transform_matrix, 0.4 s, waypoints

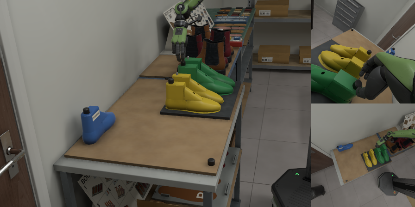R 460 -558 190, 0 2 -100, 90 43 1, 30, tips 15 24 124, 23 70 125, 6 70 125, -10 40 66. Base. Camera 1803 572 746, -65 -64 -41, -68 73 -7
matrix: -0.426 0.905 -0.001 0.460 0.904 0.426 0.023 -0.558 0.022 0.009 -1.000 0.190; gripper: 0.030; thumb: 0.015 0.024 0.124; index: 0.023 0.070 0.125; middle: 0.006 0.070 0.125; ring: -0.010 0.040 0.066
base: 0.000 0.000 0.000

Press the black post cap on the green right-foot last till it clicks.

matrix: -0.427 0.904 -0.004 0.460 0.904 0.427 0.027 -0.558 0.027 0.008 -1.000 0.172
base: 0.000 0.000 0.001
